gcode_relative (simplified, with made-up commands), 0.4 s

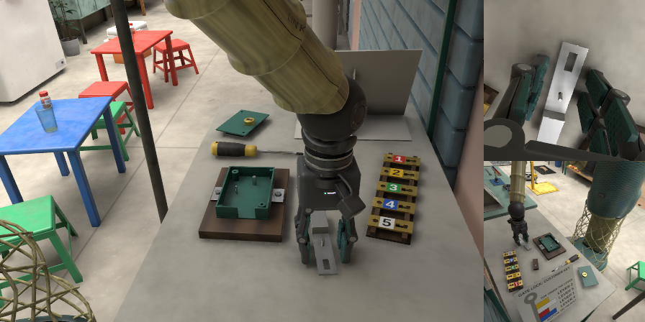R 777 -223 821, -1 0 -100, -99 13 1, 46. Camera 638 -699 1276, 4 85 -52, 99 -10 -8

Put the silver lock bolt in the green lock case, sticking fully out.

G91 G1 X0.7 Y0.3 Z-2.5 A0.0 B0.0 C0.0 S45.9
